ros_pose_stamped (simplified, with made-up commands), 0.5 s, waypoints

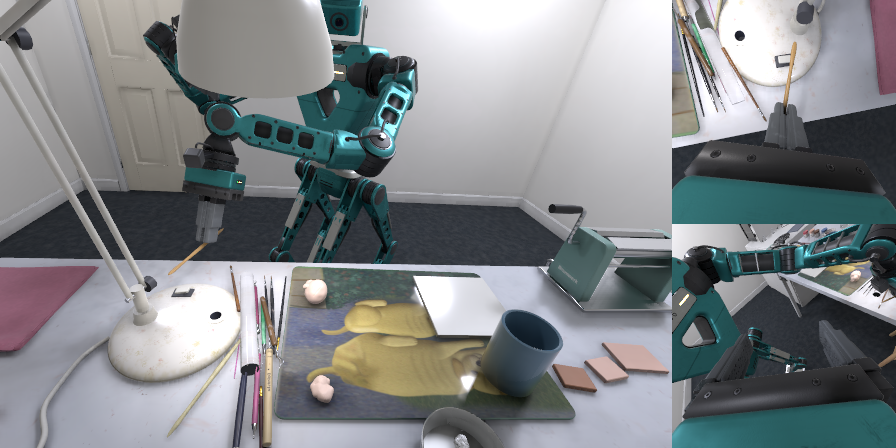R 386 -64 304, -34 84 -42, 93 25 -26, 94. L 622 199 82, 39 19 -90, 42 -91 -1, 5. Camera 845 673 394, -69 -54 -49, -65 76 8
right_pose: {position: {x: 0.3857, y: -0.0645, z: 0.3039}, orientation: {x: -0.567, y: -0.623, z: -0.235, w: 0.486}}
right_gripper: {position: 0.0940}
left_pose: {position: {x: 0.6225, y: 0.1992, z: 0.0824}, orientation: {x: -0.952, y: -0.210, z: -0.216, w: 0.052}}
left_gripper: {position: 0.0048}

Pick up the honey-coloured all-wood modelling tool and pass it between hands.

right_pose: {position: {x: 0.3855, y: -0.0646, z: 0.3041}, orientation: {x: -0.566, y: -0.623, z: -0.235, w: 0.486}}
left_pose: {position: {x: 0.6710, y: 0.1247, z: 0.0486}, orientation: {x: -0.946, y: -0.235, z: -0.216, w: 0.056}}
left_gripper: {position: 0.0060}
